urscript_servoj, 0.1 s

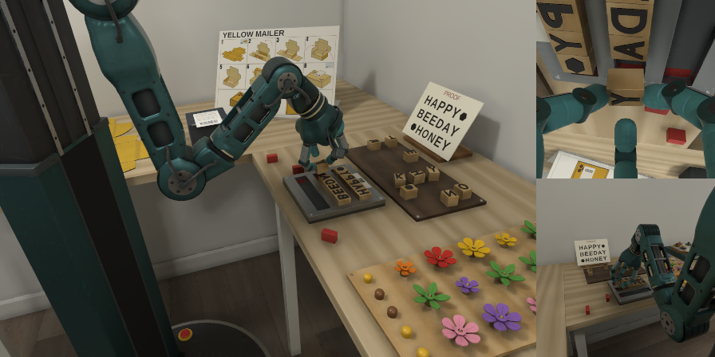R joints -23 2 131 2 -92 -144, 379 199 914, -6 42 -90, -100 3 8, 26, tips 0 -24 152, 20 12 152, -15 9 150. Torso joints 678. Base. Camera 434 -594 1317, -19 85 -49, 98 17 -9
servoj([-0.4055, 0.0398, 2.2920, 0.0407, -1.6004, -2.5097])
rq_move(209)
set_thumb([0.000, -0.024, 0.152])
set_index([0.020, 0.012, 0.152])
set_middle([-0.015, 0.009, 0.150])
set_torso([0.678])
set_base([0.000, 0.000, 0.0000])

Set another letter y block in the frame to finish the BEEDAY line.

servoj([-0.3982, 0.0182, 2.2626, 0.0456, -1.5504, -2.5170])
rq_move(234)
set_thumb([0.000, -0.020, 0.150])
set_index([0.014, 0.008, 0.150])
set_middle([-0.016, 0.009, 0.150])
set_base([0.000, 0.000, 0.0005])
